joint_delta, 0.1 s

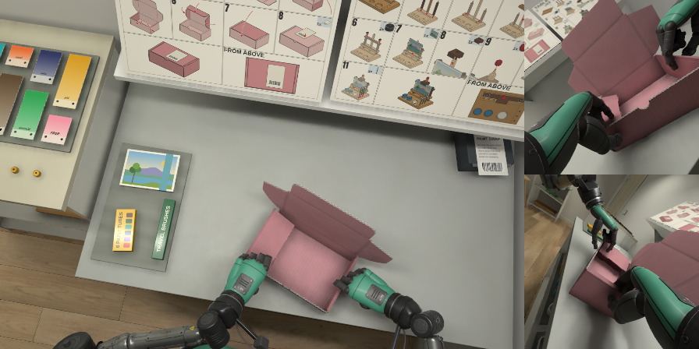R joints 46 47 -43 92 106 -59 -63, 513 -113 852, 8 35 -93, 17 92 36, 0, tips 16 49 116, 16 64 125, 6 44 65, -10 42 58, -22 41 53. L joints 20 38 -41 132 -8 -69 51, 477 91 863, 41 -5 -91, -90 12 -41, 18, tips 15 -24 124, 15 -70 125, 6 -44 74, -10 -40 66, -22 -39 60. Torso joints 226. Base. Camera 369 43 2018, 27 12 -95, 40 -92 0

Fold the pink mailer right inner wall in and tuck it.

R533486458491436487550500t503510497i505467485m500501499r500501499l501500500 L504499501494506502498501i500499500m500500500r500500500l500500500 T499
